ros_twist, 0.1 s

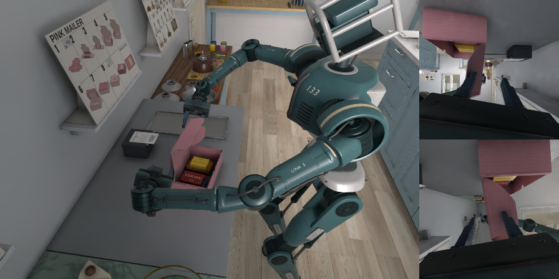R 514 -126 169, 21 91 -37, -97 16 -15, 54. L 604 144 174, -7 -91 -41, 96 -17 21, 54. Base. Camera 440 847 869, 0 -78 -62, -100 0 0

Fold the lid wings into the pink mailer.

right_twist: {linear: {x: -0.005, y: 0.033, z: 0.001}, angular: {x: 0.00, y: 0.01, z: -0.05}}
right_gripper: {position: 0.054}
left_twist: {linear: {x: -0.055, y: -0.046, z: -0.010}, angular: {x: -0.09, y: 0.11, z: -0.24}}
left_gripper: {position: 0.054}
cmd_vel: {linear: {x: 0.000, y: 0.000}, angular: {z: 0.00}}
